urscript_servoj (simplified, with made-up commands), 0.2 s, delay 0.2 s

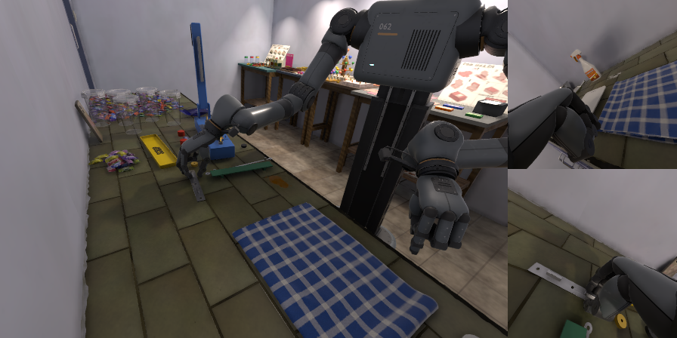R joints 28 12 -5 65 -8 -57 44, 708 -317 18, 10 4 -99, 87 -48 7, 15, tips 16 32 123, 25 62 125, 6 65 124, -13 41 66. L joints 15 44 -43 105 -15 -71 84, 599 253 72, 30 15 -94, -85 -40 -34, 0, tips 24 -44 81, 24 -47 124, 6 -44 75, -13 -41 67. Torso joints 659. Base. Camera 1031 228 395, -64 -59 -50, -69 72 4
right: servoj([0.4967, 0.2164, -0.0854, 1.1318, -0.1459, -0.9924, 0.7715])
right: rq_move(216)
right: set_thumb([0.016, 0.032, 0.123])
right: set_index([0.025, 0.062, 0.125])
right: set_middle([0.006, 0.065, 0.124])
right: set_ring([-0.013, 0.041, 0.066])
left: servoj([0.2613, 0.7617, -0.7532, 1.8271, -0.2645, -1.2376, 1.4586])
left: rq_move(255)
left: set_thumb([0.024, -0.044, 0.081])
left: set_index([0.024, -0.047, 0.124])
left: set_middle([0.006, -0.044, 0.075])
left: set_ring([-0.013, -0.041, 0.067])
set_torso([0.659])
set_base([0.000, 0.000, 0.0000])

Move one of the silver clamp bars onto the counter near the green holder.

right: servoj([0.4919, 0.2203, -0.0771, 1.1815, -0.1359, -1.0353, 0.7532])
right: rq_move(217)
right: set_index([0.024, 0.062, 0.125])
right: set_middle([0.006, 0.064, 0.125])
right: set_ring([-0.013, 0.040, 0.066])
left: servoj([0.2604, 0.7623, -0.7528, 1.8286, -0.2647, -1.2379, 1.4587])
left: set_index([0.023, -0.047, 0.124])
set_base([0.000, 0.000, 0.0003])
